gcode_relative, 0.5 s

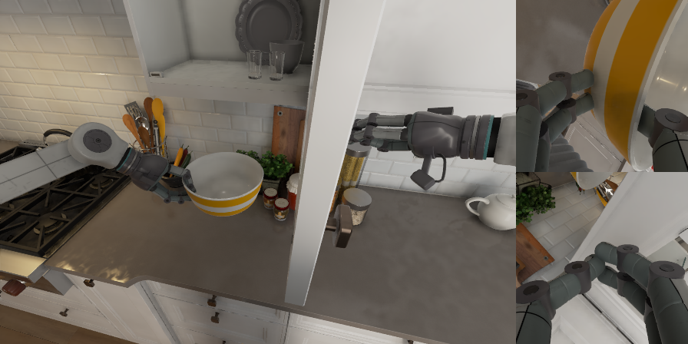R 491 -80 1447, 49 81 -32, -48 56 68, 0, tips 0 -6 144, 12 2 146, -12 2 146. L 487 295 1244, 35 -58 -73, 38 -62 68, 2, tips 0 6 144, 12 -14 146, -12 -12 147. Camera 81 20 1642, 79 17 -59, 21 -98 0

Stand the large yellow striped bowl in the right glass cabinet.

T2 G91 G1 X3.8 Y-0.4 Z113.0 A0.3 B0.1 C7.5 S0.5
